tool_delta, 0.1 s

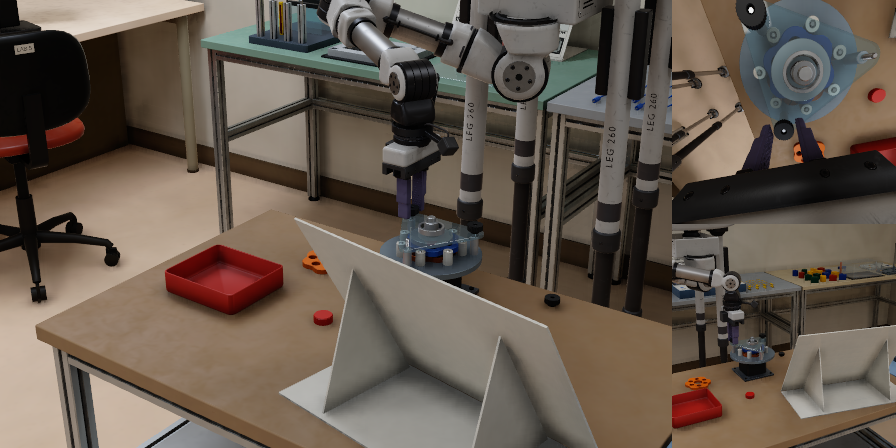R 120 672 1600, 0 100 0, -60 0 -80, 32. Base. Camera 1591, -1 40 92, 100 1 0

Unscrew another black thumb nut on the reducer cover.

R500500500500500504468 B500500500
